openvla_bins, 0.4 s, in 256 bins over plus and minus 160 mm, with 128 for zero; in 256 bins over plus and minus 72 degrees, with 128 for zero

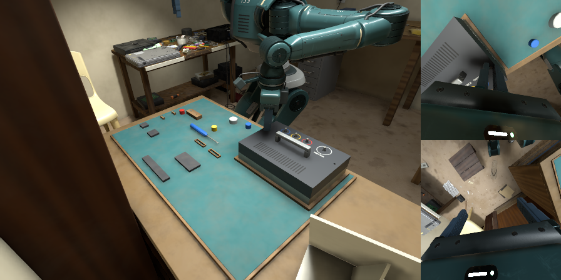R -156 -595 1137, 6 81 58, 24 55 -80, 110. L 166 -44 708, 6 81 58, 23 -58 78, 11. Base. Camera 477, -6 -81 -58

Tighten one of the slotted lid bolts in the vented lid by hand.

128 128 128 128 128 128 255 128 128 128 123 59 79 25 128 128 128
